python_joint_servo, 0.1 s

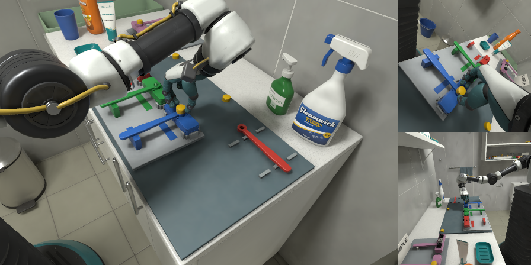R joints 57 17 45 47 -107 -92, 572 -294 87, 0 0 -100, 1 100 0, 27, tips 15 26 124, 24 68 125, 6 68 125, -10 41 65, -22 39 59. Torso joints 449. Base. Camera 190 -593 485, 59 37 -71, 57 -82 4
arm.servo_j([0.996, 0.296, 0.779, 0.829, -1.868, -1.598])
arm.gripper.move(0.027)
arm.move_thumb(0.015, 0.026, 0.124)
arm.move_index(0.024, 0.068, 0.125)
arm.move_middle(0.006, 0.068, 0.125)
arm.move_ring(-0.010, 0.041, 0.065)
arm.move_little(-0.022, 0.039, 0.059)
torso.move(0.449)
base.move(0.000, 0.000, 0.000)

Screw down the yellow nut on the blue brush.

arm.servo_j([1.003, 0.294, 0.764, 0.822, -1.867, -1.609])
arm.gripper.move(0.028)
arm.move_thumb(0.015, 0.025, 0.124)
arm.move_ring(-0.010, 0.041, 0.066)
